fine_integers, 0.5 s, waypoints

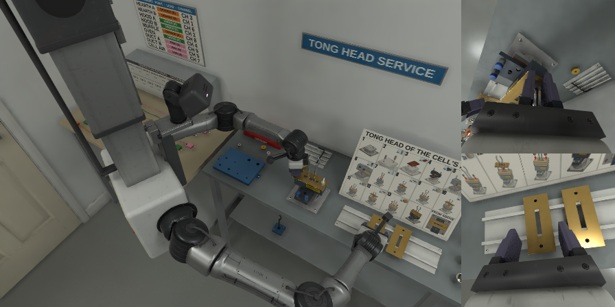R 666 -411 54, 69 33 -64, 44 -90 0, 67. L 560 -68 130, 7 -5 -100, 59 81 0, 15. Base. Camera -13 -735 1215, 27 62 -74, 87 -48 -8
66648,-41065,5427,-26238,-6044,-12219,6682,56038,-6810,13038,9433,29164,-350,1455,0,0,0

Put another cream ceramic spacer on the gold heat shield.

66683,-40933,4100,-26238,-6045,-12220,6682,56028,-6826,12837,9430,29139,-362,2954,-12,0,3
